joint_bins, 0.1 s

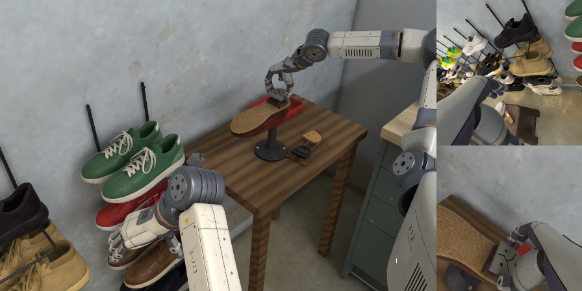R joints 32 125 -44 98 98 -47 33, 375 -674 239, 1 0 -100, 76 -64 1, 50, tips 15 14 124, 24 80 125, 6 80 125, -9 41 57, -21 40 52. L joints 92 14 -68 84 55 -97 61, 625 5 267, 0 0 -100, -100 0 0, 96, tips 15 12 123, 21 -106 124, 4 -106 125, -13 -107 122, -28 -104 102. Torso joints 598. Base. Camera 424 472 917, 10 -78 -62, -99 -13 -1

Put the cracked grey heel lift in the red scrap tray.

129 127 128 121 129 126 124 94 128 128 128 128 128 128 128 128 128 128 128 128 128 128 128 128 128 128 128 128 128 128 255 128 128 128 128 128 128 128 128 128 128 128 128 128 128 128 128 128 128 128
